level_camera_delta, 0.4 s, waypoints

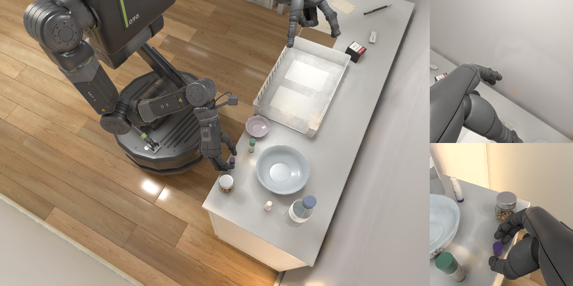R 9 858 339, 53 83 -19, -34 0 -94, 28, tips 15 25 124, 23 69 125, 6 68 126, -10 40 66, -22 39 60. L 210 574 538, 21 60 -77, -96 -4 -29, 96, tips 15 12 123, 23 -106 124, 6 -106 125, -10 -40 66, -21 -39 60. Camera 880, -4 91 42, 100 5 0

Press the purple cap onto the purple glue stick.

R500503499500500500487t500506500i500492500m500491500r500500500l500500500 L500500500500500500500t500500500i499500500m500500500r500500500l500500501
